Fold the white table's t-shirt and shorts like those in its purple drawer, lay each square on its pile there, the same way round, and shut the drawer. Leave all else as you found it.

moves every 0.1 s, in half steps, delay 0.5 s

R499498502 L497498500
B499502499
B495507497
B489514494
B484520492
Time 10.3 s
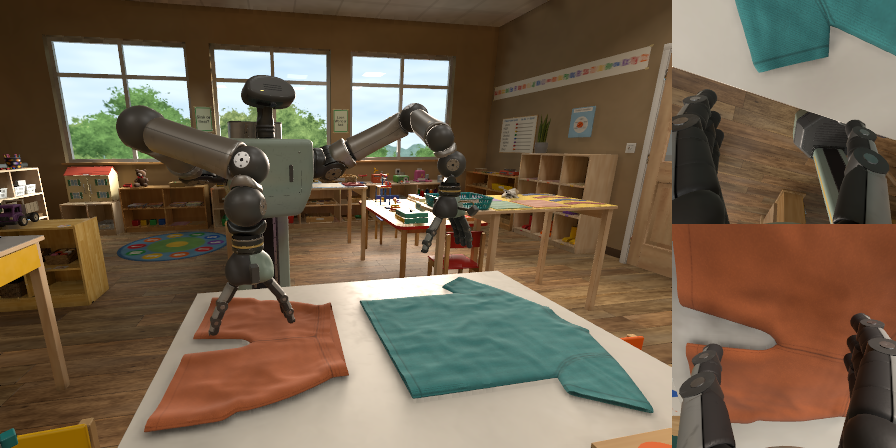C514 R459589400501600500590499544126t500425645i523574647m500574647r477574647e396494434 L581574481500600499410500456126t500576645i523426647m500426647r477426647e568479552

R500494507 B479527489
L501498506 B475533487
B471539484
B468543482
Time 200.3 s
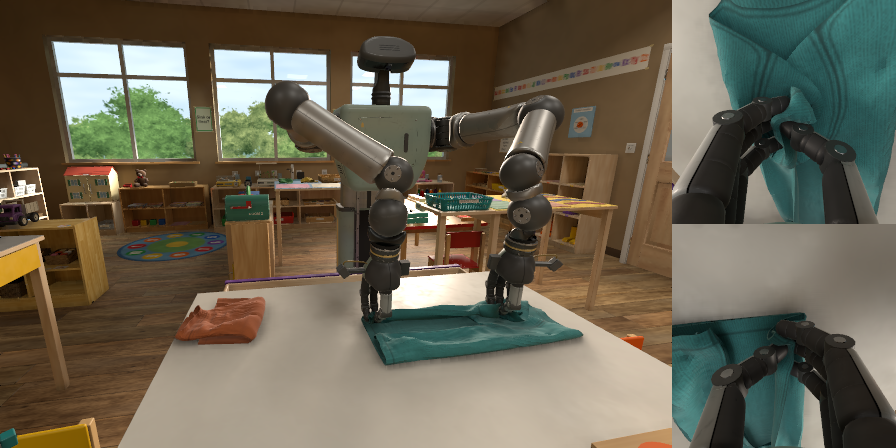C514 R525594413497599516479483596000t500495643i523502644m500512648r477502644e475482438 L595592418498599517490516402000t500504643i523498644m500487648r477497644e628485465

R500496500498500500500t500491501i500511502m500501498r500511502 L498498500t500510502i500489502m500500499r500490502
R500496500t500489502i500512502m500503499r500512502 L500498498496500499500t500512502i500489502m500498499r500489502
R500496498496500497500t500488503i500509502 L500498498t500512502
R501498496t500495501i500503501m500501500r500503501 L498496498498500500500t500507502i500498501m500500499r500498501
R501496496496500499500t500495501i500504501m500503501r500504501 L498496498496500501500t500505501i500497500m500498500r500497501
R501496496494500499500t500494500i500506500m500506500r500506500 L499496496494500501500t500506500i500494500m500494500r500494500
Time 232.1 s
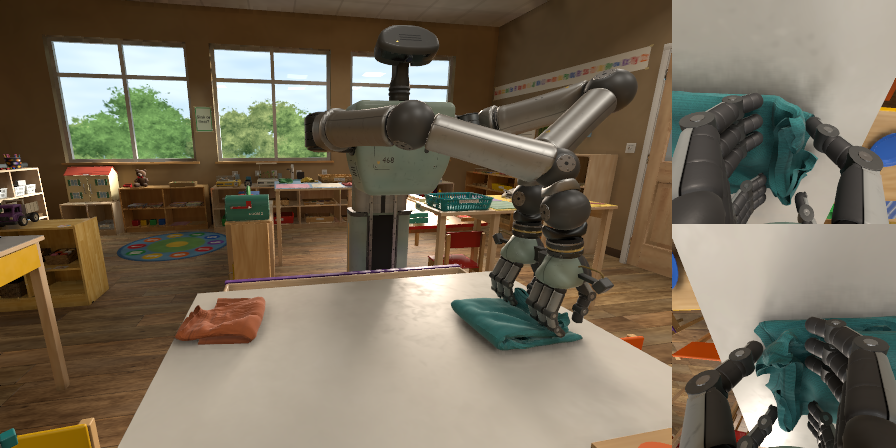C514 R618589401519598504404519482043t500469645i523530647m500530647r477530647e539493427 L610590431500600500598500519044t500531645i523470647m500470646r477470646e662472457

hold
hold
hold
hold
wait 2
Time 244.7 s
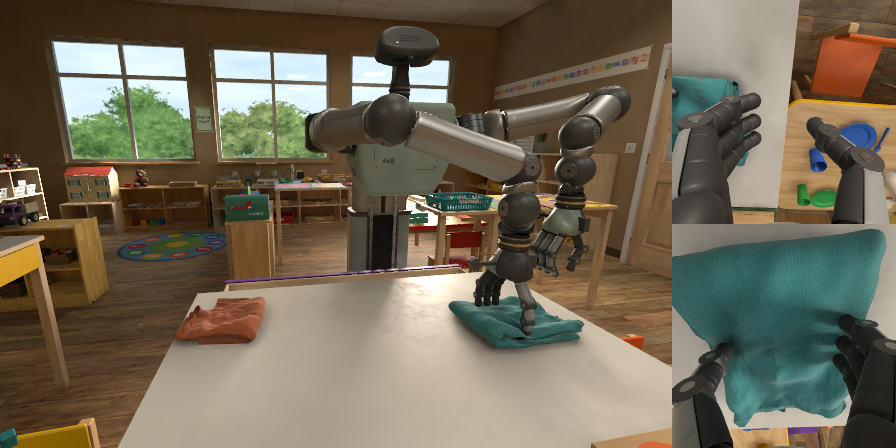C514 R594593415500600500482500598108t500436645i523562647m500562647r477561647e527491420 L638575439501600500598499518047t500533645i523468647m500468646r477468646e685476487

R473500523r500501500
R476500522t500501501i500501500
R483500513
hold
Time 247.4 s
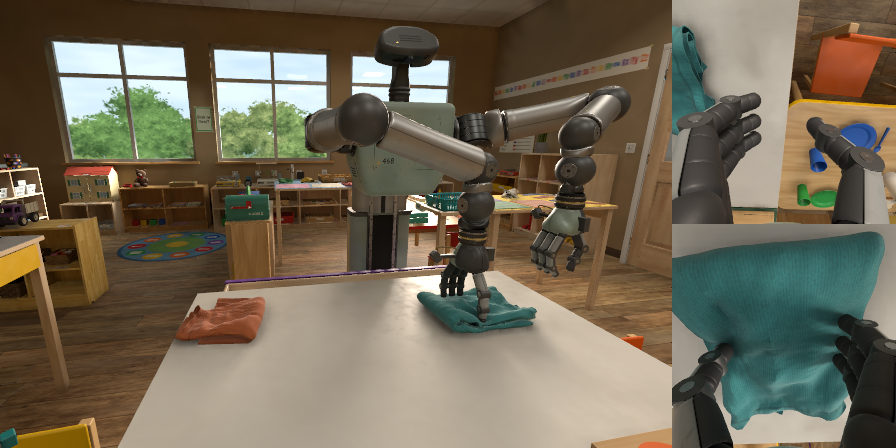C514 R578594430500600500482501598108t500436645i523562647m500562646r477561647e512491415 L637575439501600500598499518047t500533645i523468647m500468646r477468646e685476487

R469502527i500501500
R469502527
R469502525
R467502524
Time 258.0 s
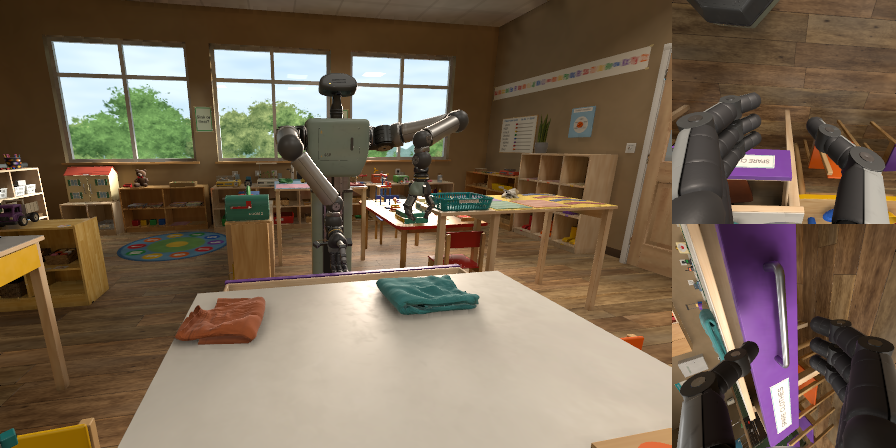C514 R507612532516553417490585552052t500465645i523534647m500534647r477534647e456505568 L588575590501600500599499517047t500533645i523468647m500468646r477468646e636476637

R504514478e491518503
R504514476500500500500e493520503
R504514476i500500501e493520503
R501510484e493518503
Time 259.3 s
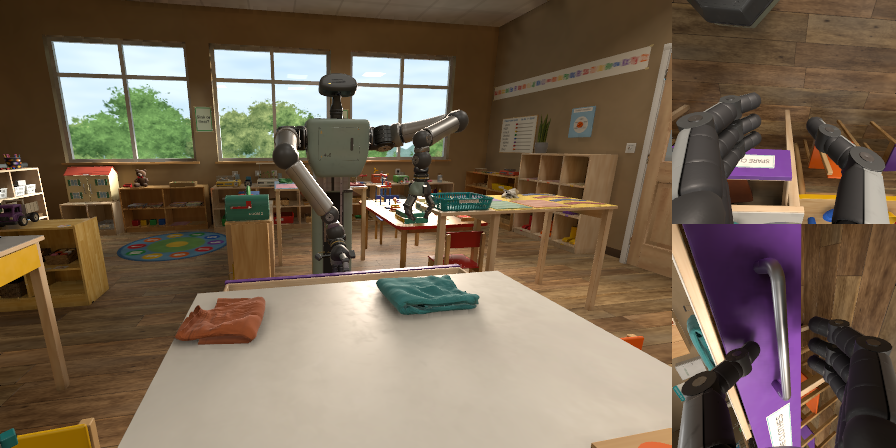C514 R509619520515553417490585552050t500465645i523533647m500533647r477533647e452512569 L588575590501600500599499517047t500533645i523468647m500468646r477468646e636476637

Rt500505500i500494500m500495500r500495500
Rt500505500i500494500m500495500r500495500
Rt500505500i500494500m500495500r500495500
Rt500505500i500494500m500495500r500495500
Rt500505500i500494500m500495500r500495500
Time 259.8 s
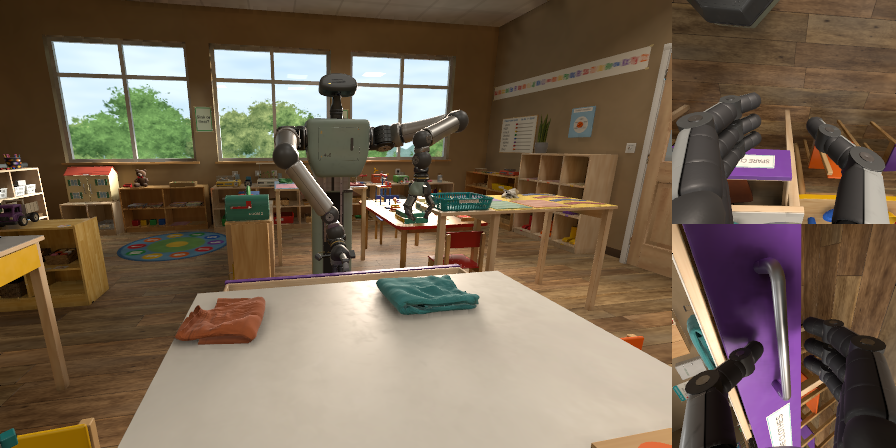C514 R509619520515553417490585552039t500471645i523526647m500527647r477526647e452512569 L588575590501600500599499517047t500533645i523468647m500468646r477468646e636476637

Rt500505500i500494500m500495500r500495500
Rt500505500i500494500m500495500r500495500
Rt500505500i500494500m500495500r500495500
Rt500505500i500494500m500495500r500495500
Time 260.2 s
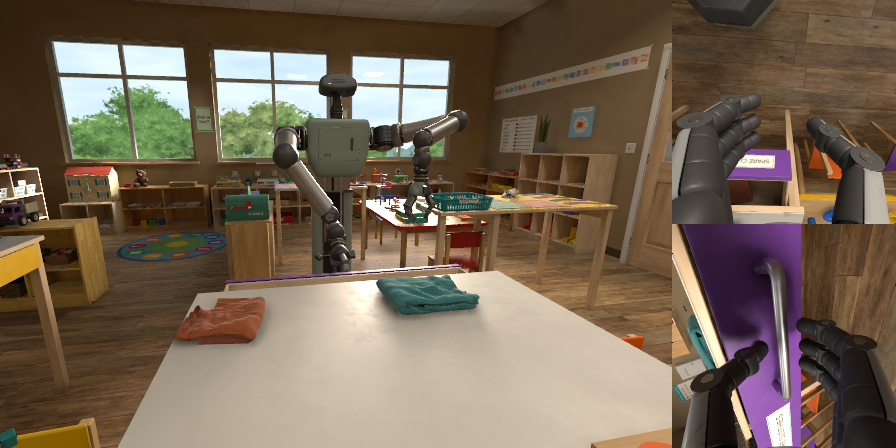C514 R509619520515553417490585552029t500476645i523520647m500522647r477521647e452512569 L588575590501600500599499517047t500533645i523468647m500468646r477468646e636476637

Rt500505500i500496499m500495500r500495500
Rt500505500i500499499m500495500r500495500
Rt500499500m500495500r500495500
Rt500499500m500498500r500499500
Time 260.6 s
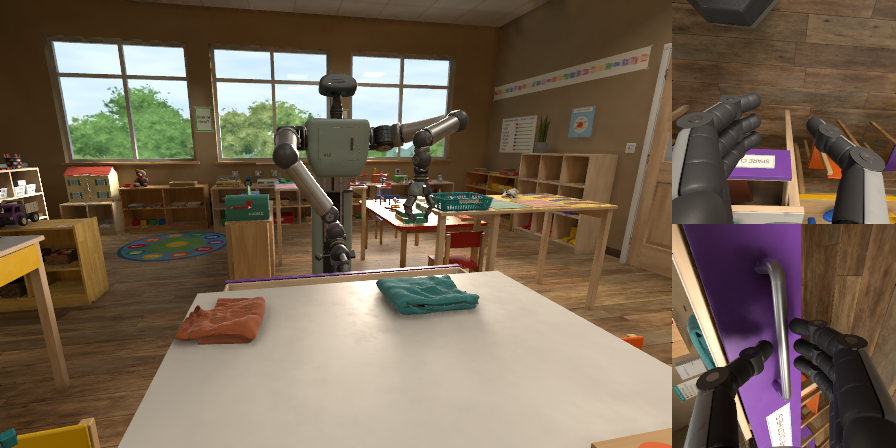C514 R509619520515553417490585552018t500481645i523513647m500516647r477516647e452512569 L588575590501600500599499517047t500533645i523468647m500468646r477468646e636476637

Rt500511496i500492498m500495498r500494498
Rt500521490i500488495m500491495r500490495
Rt500528485i500484493m500487493r500486493
Rm500487494r500486493
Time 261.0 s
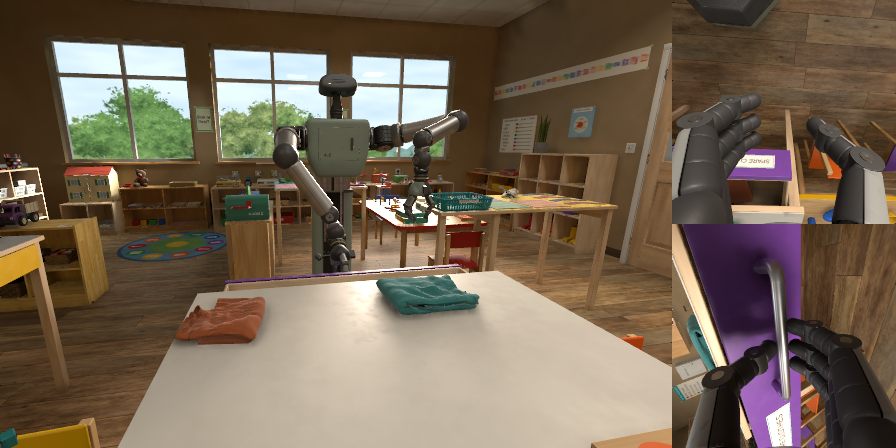C514 R509619520515553417490585552010t500484645i523512647m500511647r477511647e452512569 L588575590501600500599499517047t500533645i523468647m500468646r477468646e636476637

Ri500484493
Rr500486493
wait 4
R497498504
R497498508
R496498513
R495498519
R493498529
R491498541
R491504543t500519490i500491496m500493497r500493497
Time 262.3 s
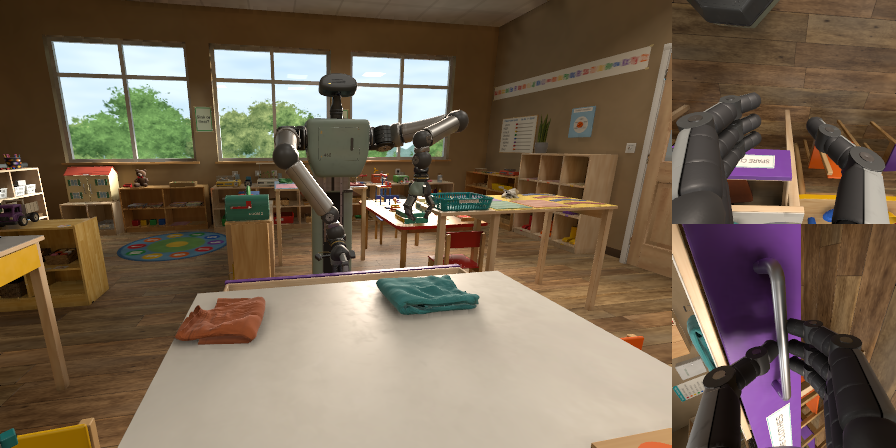C514 R509619520515553417490585552006t500486644i523510647m500510646r477510646e452512569 L588575590501600500599499517047t500533645i523468647m500468646r477468646e636476637

R493502541m500489496r500498501
R498500500t500491505i500510506m500501501r500510506
R501498482t500494505i500509506m500497501r500507506
Rt500496505i500507505
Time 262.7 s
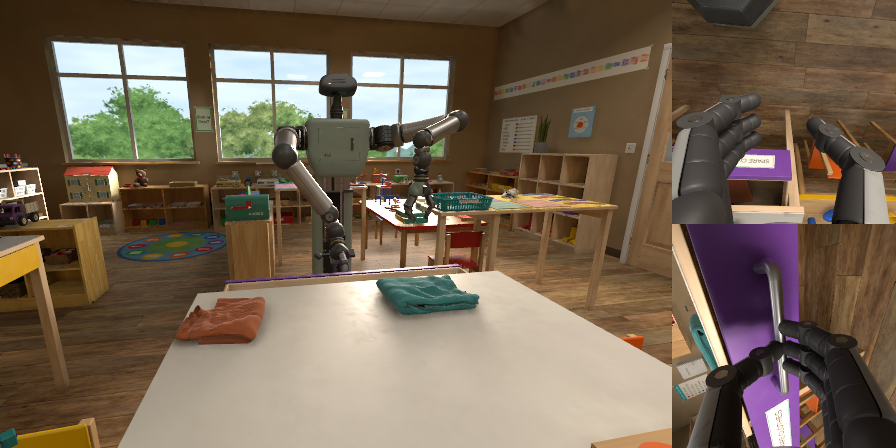C514 R508619526515553417490585552000t500497640i523496641m500509645r477497640e450513568 L588575590501600500599499517047t500533645i523468647m500468646r477468646e636476637

Rt500500502m500495500
Rt500502499i500499500m500497499r500498499
Rt500513493i500493496m500491496r500492496
R497498504t500514492i500492496m500490495r500492496
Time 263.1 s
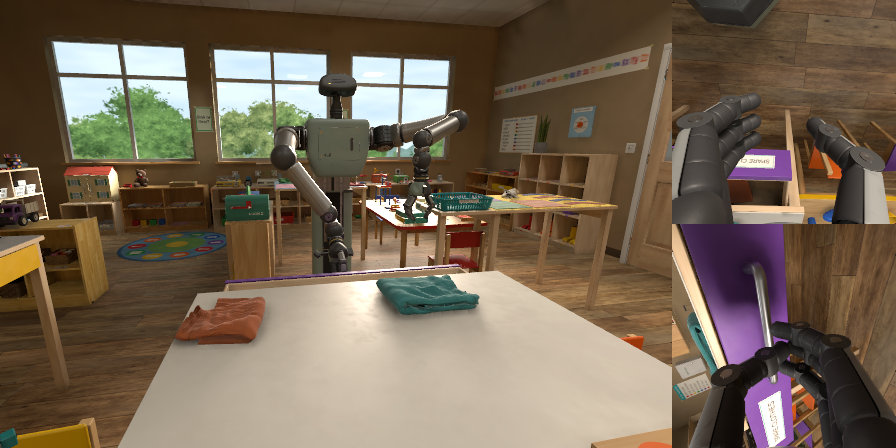C514 R508619527515553417490585552000t500493643i523503646m500509647r477504646e450513569 L588575590501600500599499517047t500533645i523468647m500468646r477468646e636476637

R496498510t500507497i500497499m500494498r500497499
R496498513t500499501i500503502m500496499r500504502
R496498513t500498501m500497499
R496498511
R496500511
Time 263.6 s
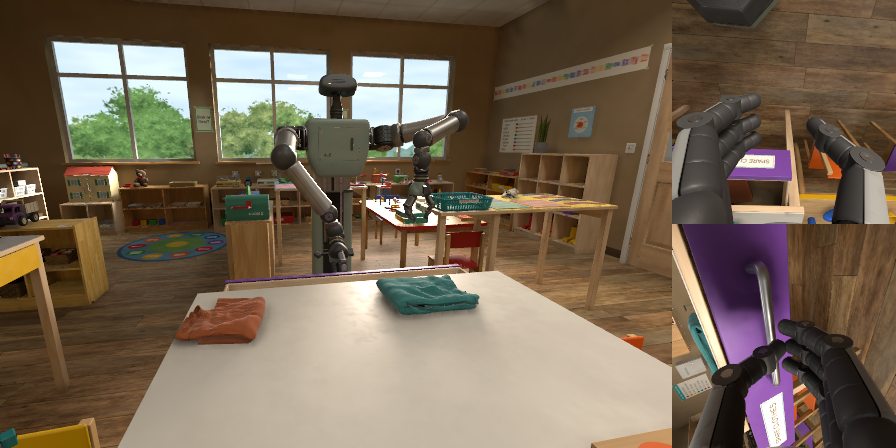C514 R508619527515553417490585552000t500495643i523501645m500508647r477500645e450513569 L588575590501600500599499517047t500533645i523468647m500468646r477468646e636476637

R496500511
R496498513m500496498
R498496514
R498498512t500502500m500496499
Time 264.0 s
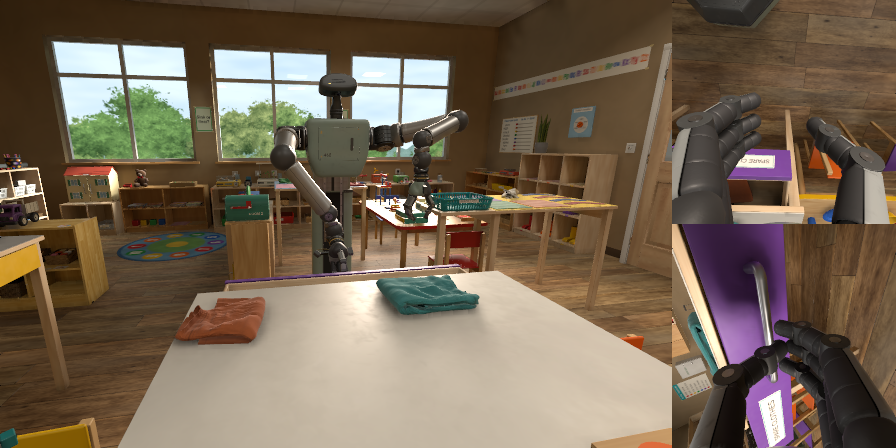C514 R507619530515553417490585552000t500494644i523501646m500509647r477502646e449514569 L588575590501600500599499517047t500533645i523468647m500468646r477468646e636476637

R496498511m500497499
R496498511
R496498511
R498500514
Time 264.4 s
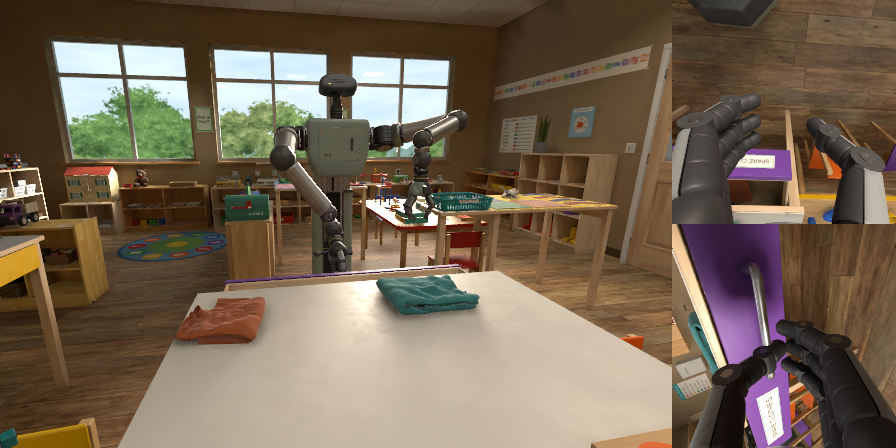C514 R507619532515553417490585552000t500494644i523502646m500508647r477502646e448514569 L588575590501600500599499517047t500533645i523468647m500468646r477468646e636476637

R498500514
R496498511
R496498511
R496498513
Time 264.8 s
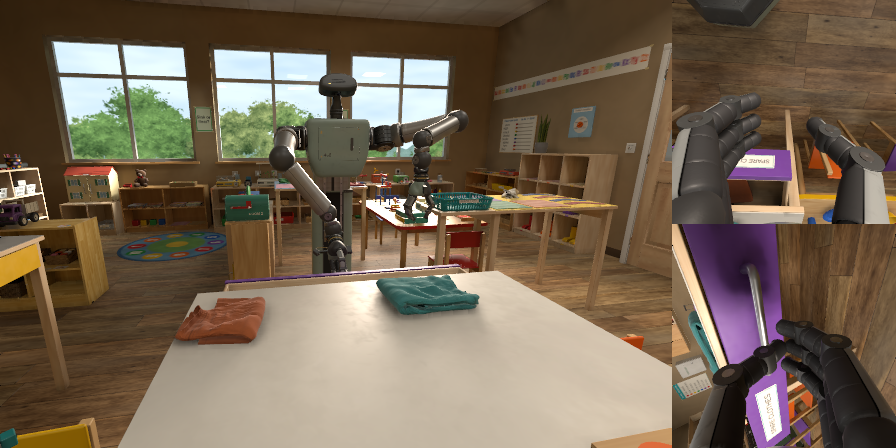C514 R506619534515553417490585552000t500494645i523502646m500508647r477502646e448515569 L588575590501600500599499517047t500533645i523468647m500468646r477468646e636476637

R496498513
R496498511
R496500511
R496500513
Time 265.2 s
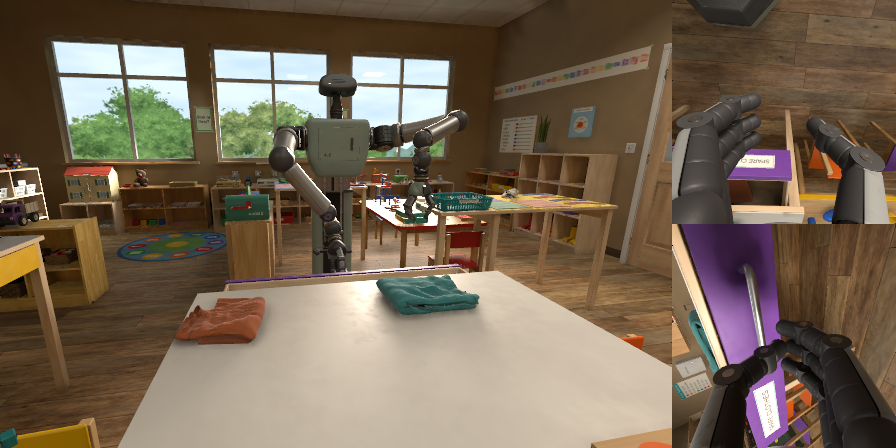C514 R506619537515553417490585552000t500494645i523502646m500508647r477502646e447515569 L588575590501600500599499517047t500533645i523468647m500468646r477468646e636476637

R496498513
R498498512
R498498512
R496498511
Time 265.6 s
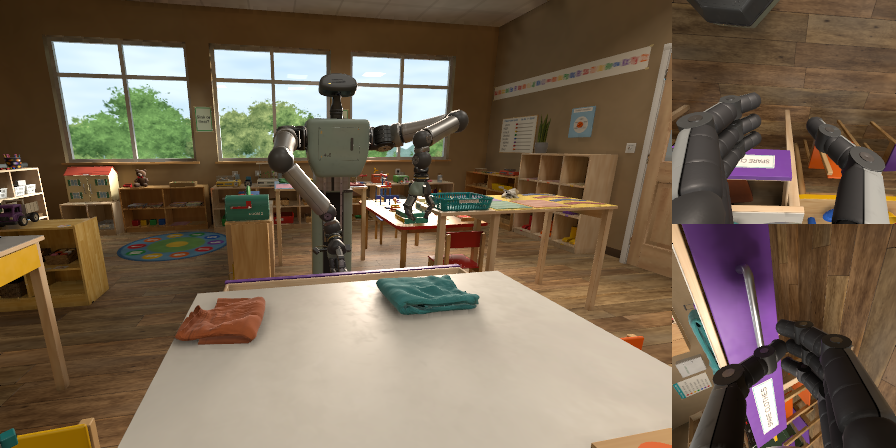C514 R505619540515553417490585552000t500494645i523502646m500508647r477502646e447516569 L588575590501600500599499517047t500533645i523468647m500468646r477468646e636476637

R496498511
R496498513
R496498513
R496500513
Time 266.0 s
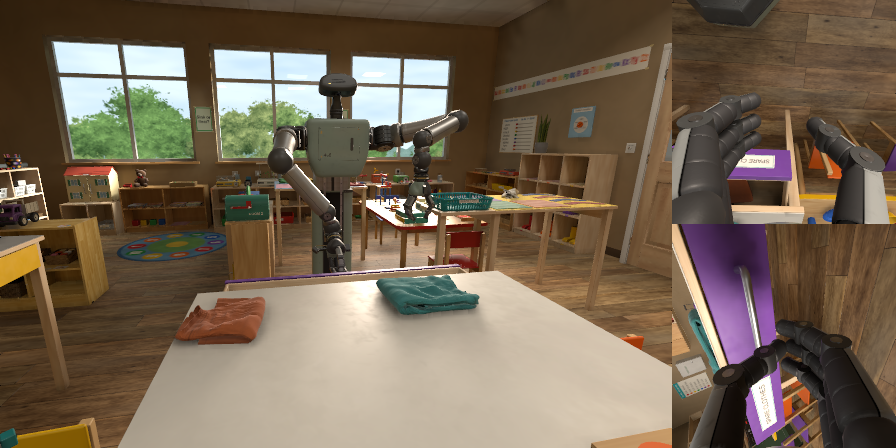C514 R505619542515553417490585552000t500494645i523502646m500508647r477502646e446517569 L588575590501600500599499517047t500533645i523468647m500468646r477468646e636476637

R496500511
R496498511
R498498510
hold
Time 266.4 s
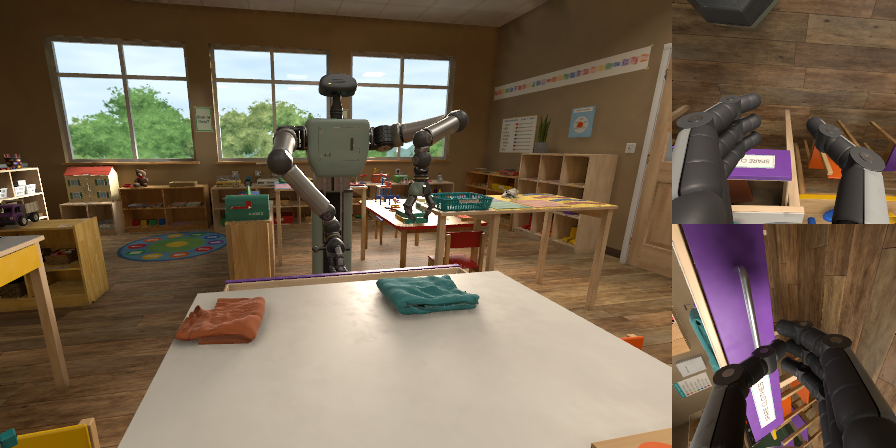C514 R504619544515553417490585552000t500494645i523502646m500508647r477502646e445518569 L588575590501600500599499517047t500533645i523468647m500468646r477468646e636476637

hold
hold
R498498502
hold
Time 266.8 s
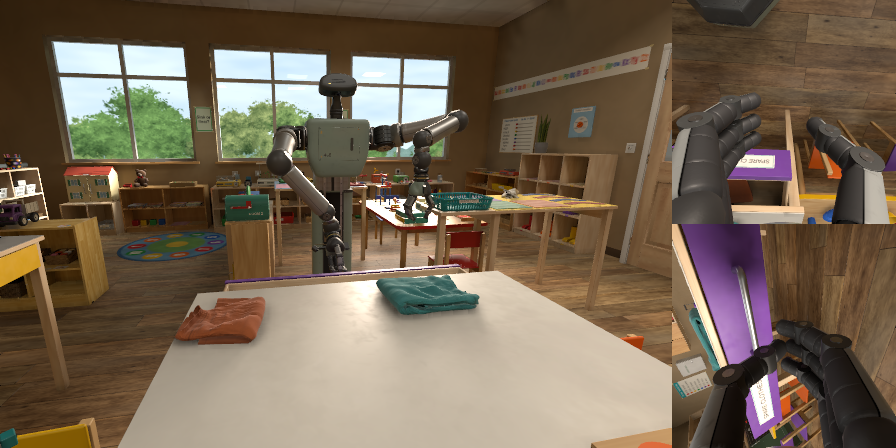C514 R504619547515553417490585552000t500494645i523502646m500508647r477502646e445519570 L588575590501600500599499517047t500533645i523468647m500468646r477468646e636476637

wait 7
R499496492t500501499i500501500
R501494484t500497500i500505501m500500499r500504501
R503494482t500487501i500516502m500510500r500515502
R503496482t500482500i500519500m500513499r500519500
R501494482t500479500i500521500m500516500r500522500
R501494482m500513500
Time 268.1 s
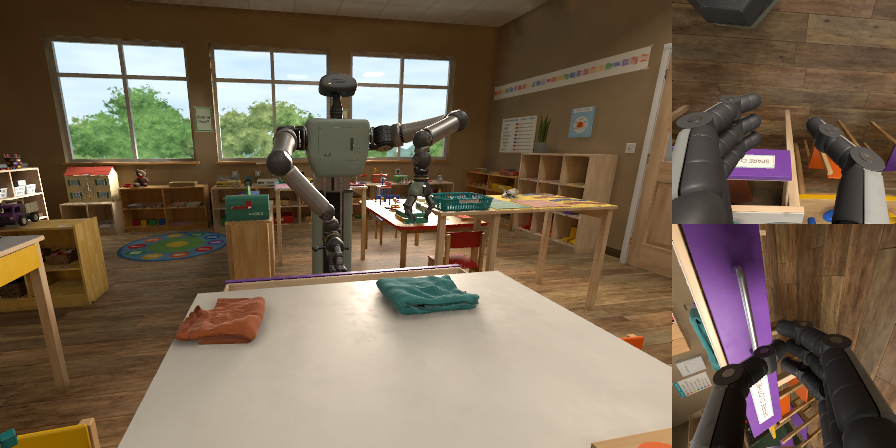C514 R504619546515553417490585552000t500494645i523502646m500509647r477502646e445518570 L588575590501600500599499517047t500533645i523468647m500468646r477468646e636476637

R503492482i500509500r500509500
R503492482
R501494482
R501494482
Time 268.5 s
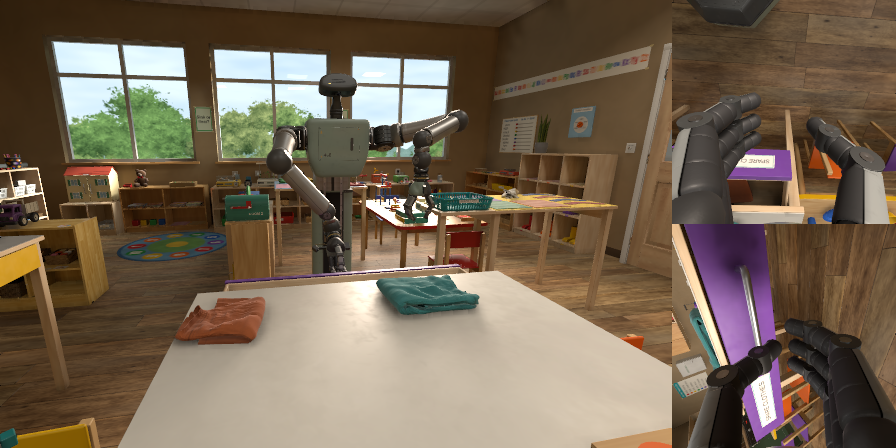C514 R505618542515553417490585552017t500483645i523516647m500517647r477516647e445517569 L588575590501600500599499517047t500533645i523468647m500468646r477468646e636476637

R503494482
R503494482
R501492482
R501492482
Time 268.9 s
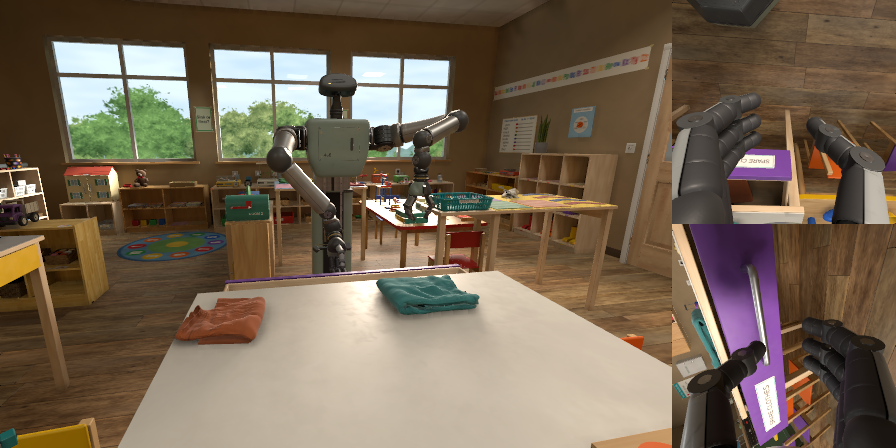C514 R506617538515553417490585552039t500471645i523527647m500527647r477528647e446515569 L588575590501600500599499517047t500533645i523468647m500468646r477468646e636476637

R501494482
R503494482
R503494482
R501494484
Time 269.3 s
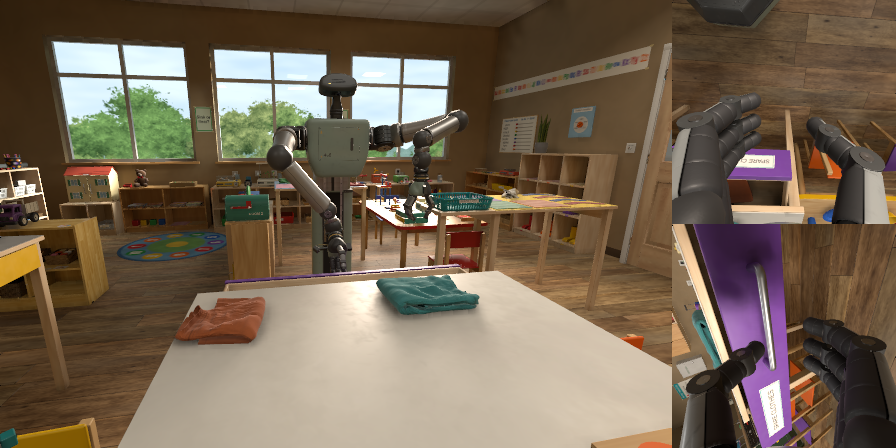C514 R506616534515553417490585552040t500470645i523528647m500528647r477528647e446513568 L588575590501600500599499517047t500533645i523468647m500468646r477468646e636476637

R500496490
hold
hold
hold
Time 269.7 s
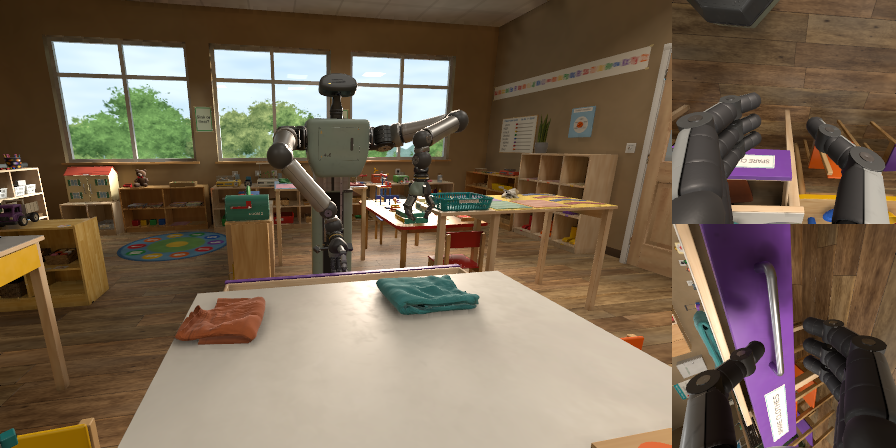C514 R507615529515553417490585552040t500470645i523528647m500528647r477528647e446512568 L588575590501600500599499517047t500533645i523468647m500468646r477468646e636476637

hold
hold
hold
R498498500
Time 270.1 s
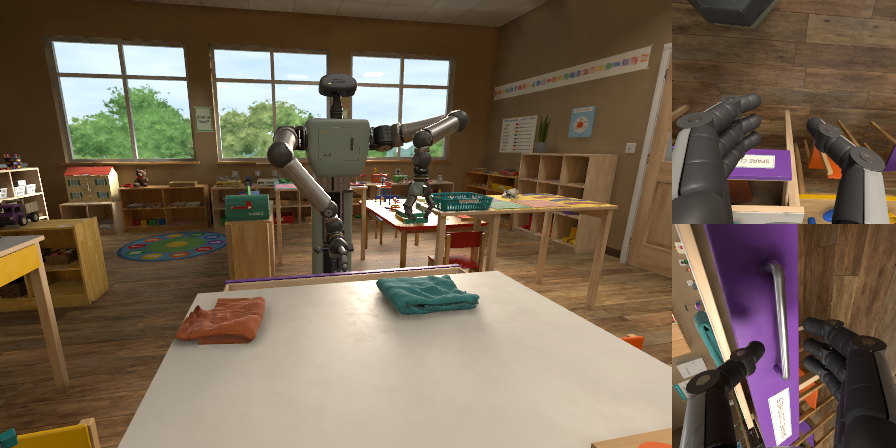C514 R508615528515553417490585552040t500470645i523528647m500528647r477528647e447511568 L588575590501600500599499517047t500533645i523468647m500468646r477468646e636476637

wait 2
R498498502
hold
R498500498
R499504494
R499504492
R501504492
R501504492
R501506492500500498500
R501504492
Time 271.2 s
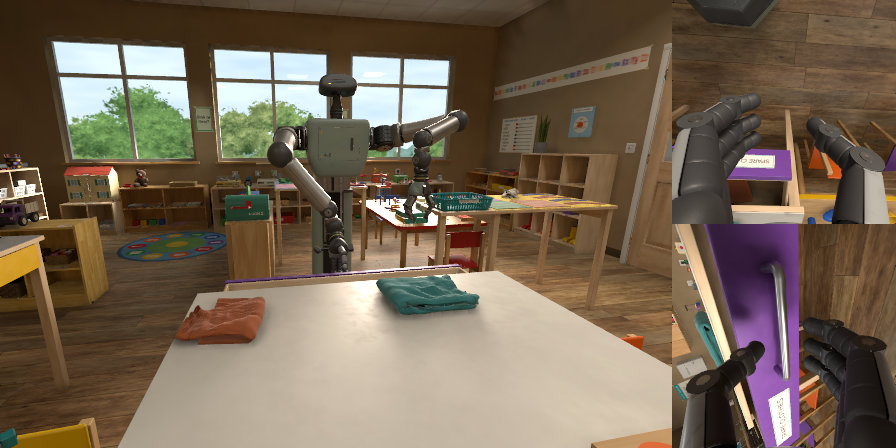C514 R508615527515553417490585552040t500470645i523528647m500528647r477528647e447511568 L588575590501600500599499517047t500533645i523468647m500468646r477468646e636476637

R501504492
R499504492
R499504492
R499504494e500508502
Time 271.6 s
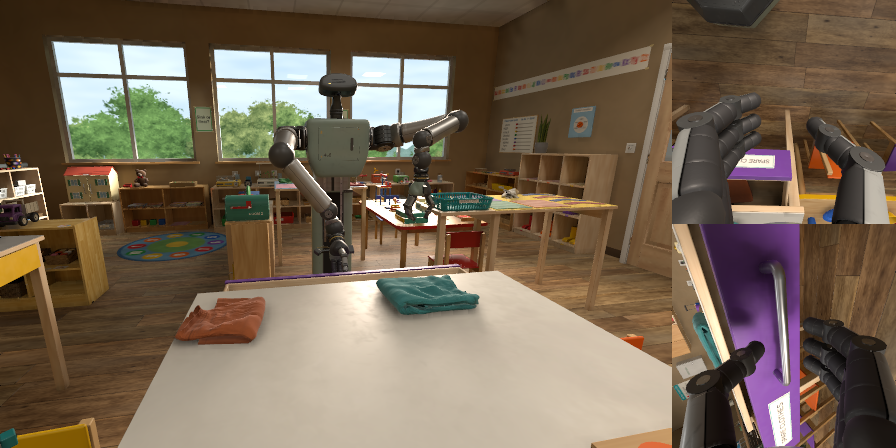C514 R508616525515553417490585552040t500470645i523528647m500528647r477528647e448511568 L588575590501600500599499517047t500533645i523468647m500468646r477468646e636476637

R499504492e498508502
R499504492e500510502
R501506492e500510502
R501506492e500510502
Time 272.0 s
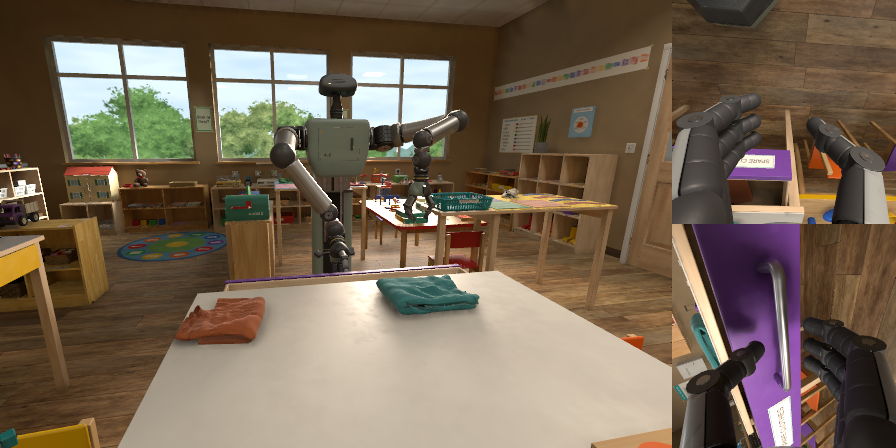C514 R508618523516553417491585552040t500470645i523528647m500528647r477528647e450512568 L588575590501600500599499517047t500533645i523468647m500468646r477468646e636476637

R499504492e500508502
R501502496e500506502
Re498504502
R498498500
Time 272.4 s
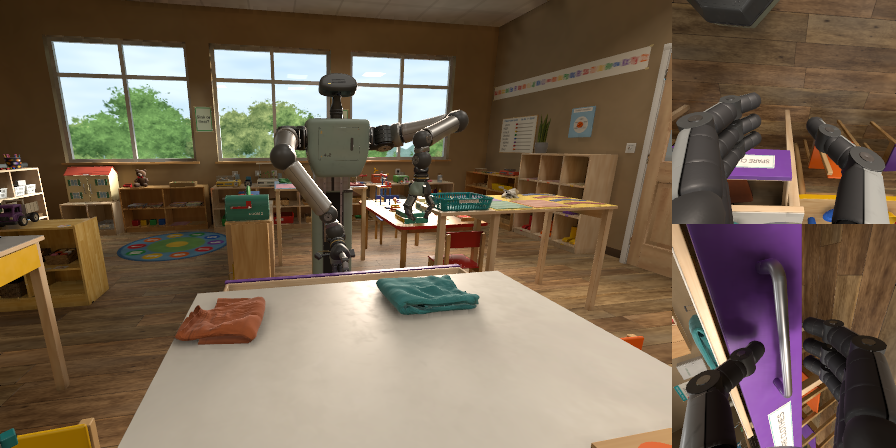C514 R509619521516553417491585552040t500470645i523528647m500528647r477528647e449514569 L588575590501600500599499517047t500533645i523468647m500468646r477468646e636476637

hold
hold
Rt500503500i500497500m500496500r500497500
Rt500505500i500495500m500494500r500495500
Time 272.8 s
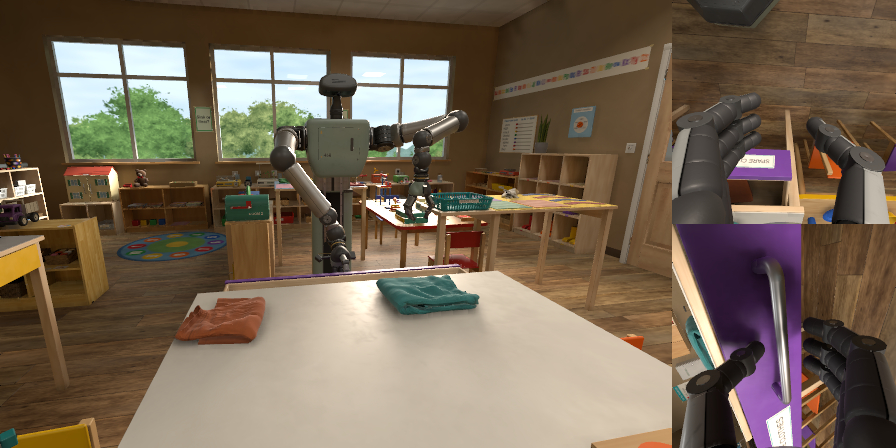C514 R509620519516553417490585552040t500470645i523528647m500528647r477528647e449515569 L588575590501600500599499517047t500533645i523468647m500468646r477468646e636476637

hold
Rt500504500i500495500m500494500r500495500
Rt500504500i500495500m500494500r500495500
Rt500504500i500495500m500494500r500495500
Rt500504500i500495500m500494500r500495500
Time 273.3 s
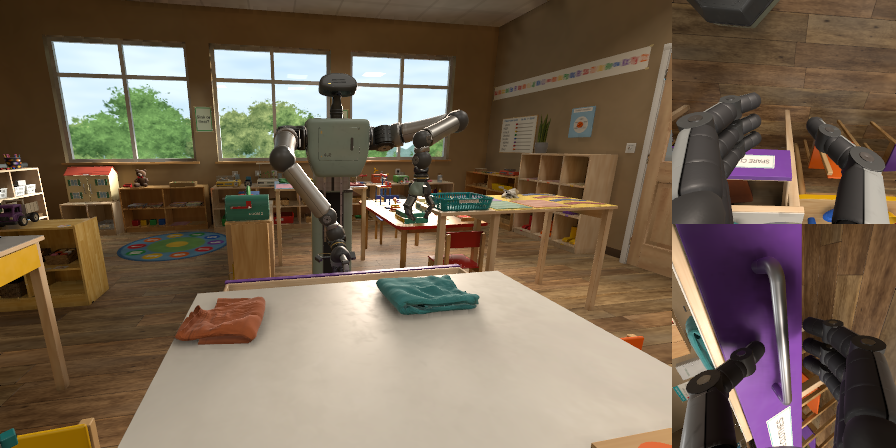C514 R509620519516553417491585552033t500473645i523525646m500524647r477525647e448515569 L588575590501600500599499517047t500533645i523468647m500468646r477468646e636476637

Rt500504500i500495500m500494499r500495500
Rt500504500i500495500m500494499r500495500
Rt500504500i500495500m500494500r500495500
Rt500504500i500495500r500495500
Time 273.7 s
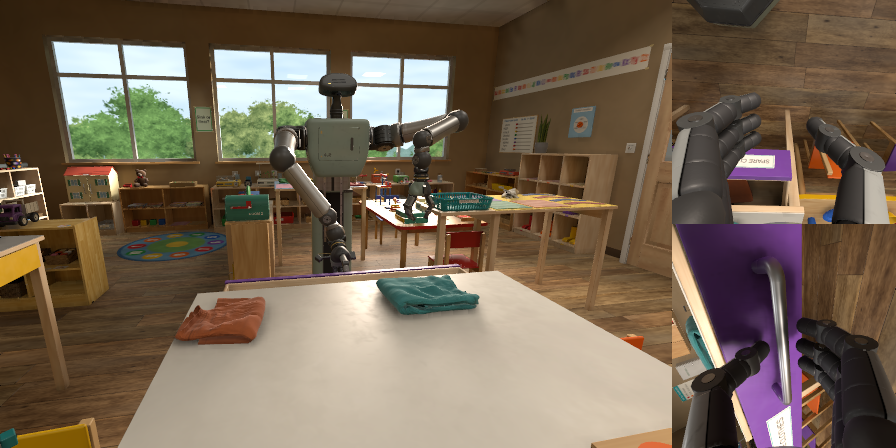C514 R509620519516553417491585552024t500477645i523520647m500518647r477520647e448515569 L588575590501600500599499517047t500533645i523468647m500468646r477468646e636476637

Rt500504500i500495500m500496500r500495500
Rt500504500i500495500m500495500r500495500
Rt500504500i500495500m500499500r500495500
Rt500504501i500495500r500495500
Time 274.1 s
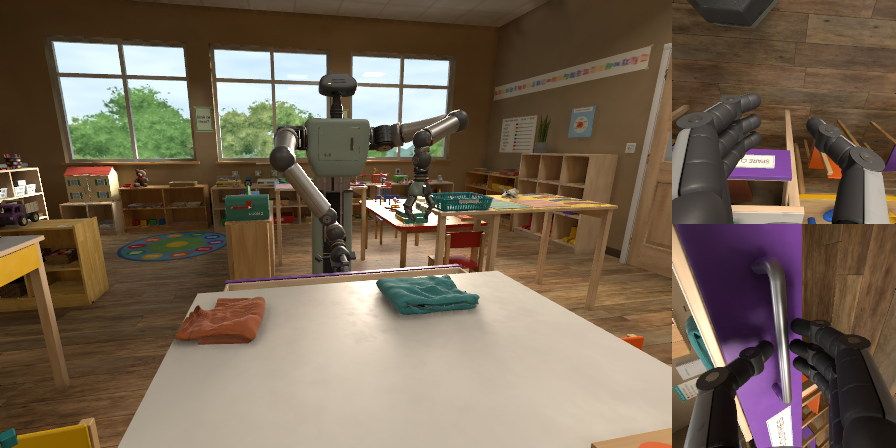C514 R509620519516553417491585552013t500481645i523515647m500512646r477515647e448515569 L588575590501600500599499517047t500533645i523468647m500468646r477468646e636476637

Rt500499500i500499500m500498499r500497500
Rt500509496i500495497m500492497r500495497
Rt500519491i500490495m500487495r500490495
Rt500525486i500486493m500484493r500487493
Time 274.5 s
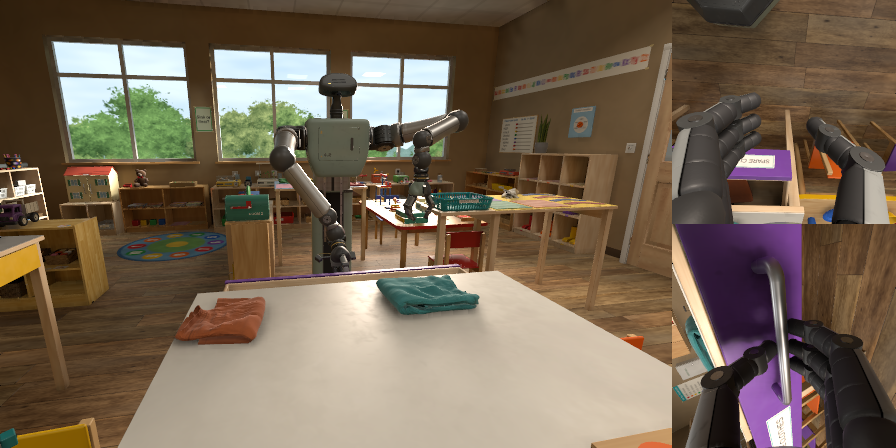C514 R509620519516553417491585552006t500485645i523509647m500509647r477509647e448515569 L588575590501600500599499517047t500533645i523468647m500468646r477468646e636476637

hold
Rt500522488i500486494m500485493r500487494
Rt500519489
hold
hold
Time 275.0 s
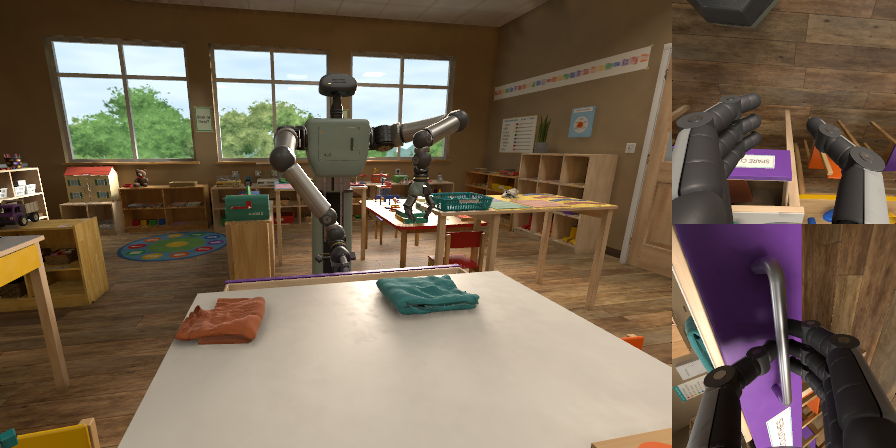C514 R509620518516553417491585552000t500490643i523507646m500506646r477506646e449515569 L588575590501600500599499517047t500533645i523468647m500468646r477468646e636476637

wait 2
R497494516t500520489
R497494518
R496496524
R495496530500498500500
R494496535
R491496541
R490496549
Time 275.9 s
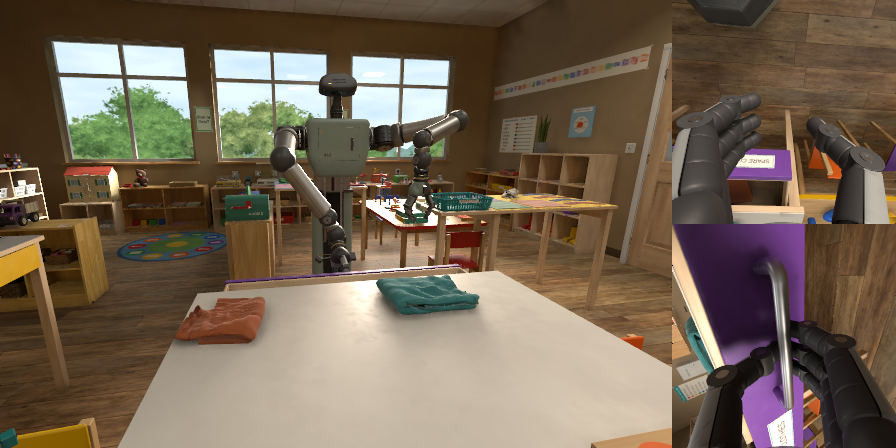C514 R509620517515553416491585552000t500492643i523505646m500504646r477504645e449515569 L588575589501600500599499517047t500533645i523468647m500468646r477468646e636476637

R489496555
R488496561
R487496565
R488496569
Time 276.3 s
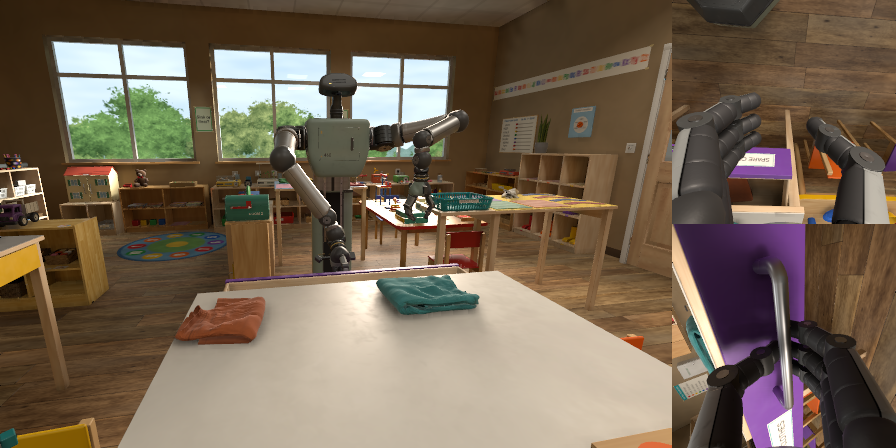C514 R509620520516552416491585552000t500492643i523505646m500504646r477504645e448515569 L588575590501600500599499517047t500533645i523468647m500468646r477468646e636476637

R488496569
R487496567
R487496567
R489496565
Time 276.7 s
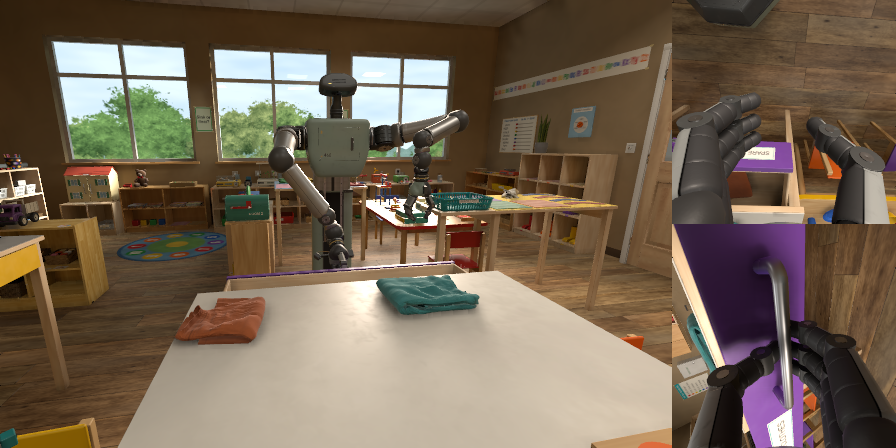C514 R507620529516552416490585552000t500492643i523505646m500504646r477504645e447516569 L588575590501600500599499517047t500533645i523468647m500468646r477468646e636476637

R489496563
R490496557
R491496551
R493496543
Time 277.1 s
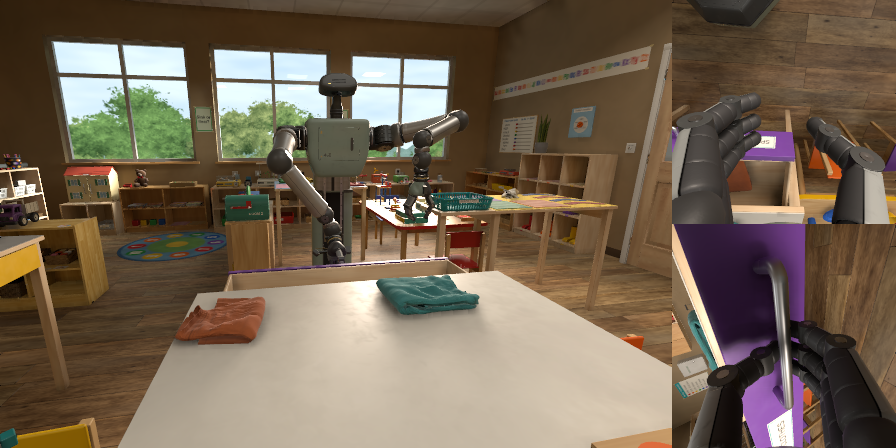C514 R505620540516552416491585552000t500492643i523505646m500504646r477504645e445518570 L588575590501600500599499517047t500533645i523468647m500468646r477468646e636476637

R494496537
R495496532
hold
hold
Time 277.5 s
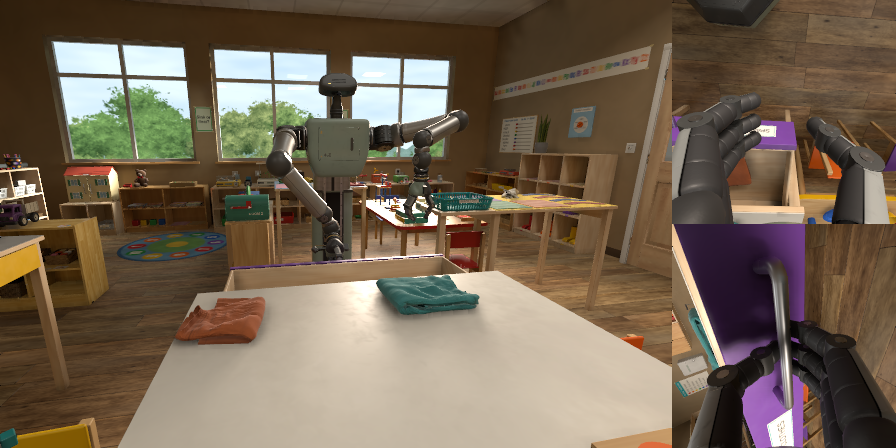C514 R503620549516552416491585552000t500492643i523505646m500504646r477504645e445520570 L588575590501600500599499517047t500533645i523468647m500468646r477468646e636476637

hold
R497496520
R496496526
R495494530
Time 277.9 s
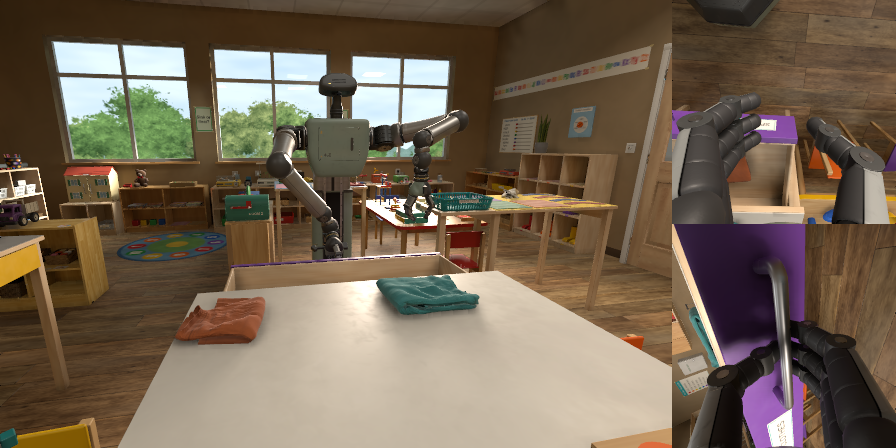C514 R503620552516552416490585552000t500492643i523505646m500504646r477504645e444521570 L588575590501600500599499517047t500533645i523468647m500468646r477468646e636476637

R495494530
R495496528
R495496528
R495494530
R495494530
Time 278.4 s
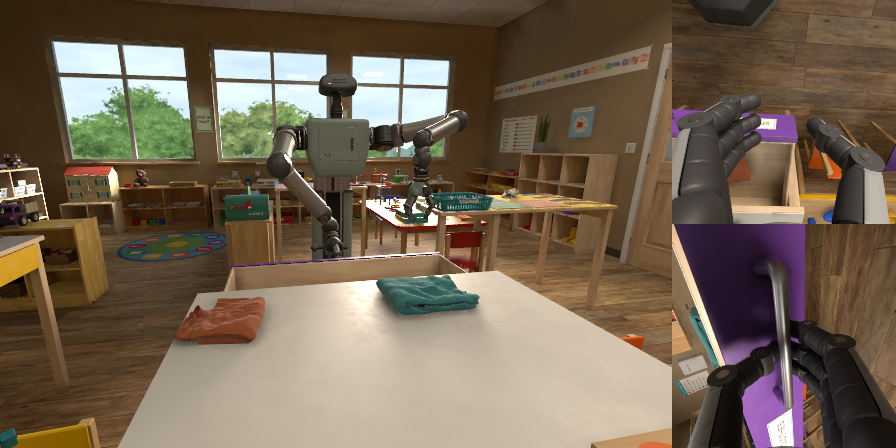C514 R502620554516553416490585552000t500492643i523505646m500504646r477504645e444521571 L588575590501600500599499517047t500533645i523468647m500468646r477468646e636476637

R495496530
R495496530
R495494530
R495494530
